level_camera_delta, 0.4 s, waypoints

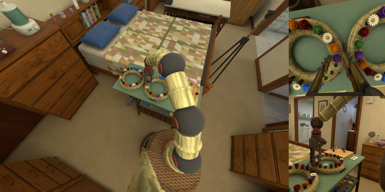R 42 855 604, 0 100 0, -87 0 50, 42. Base. Camera 1717, 0 90 44, 100 0 0

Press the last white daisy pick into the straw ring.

R500494500500500500500 B500500500
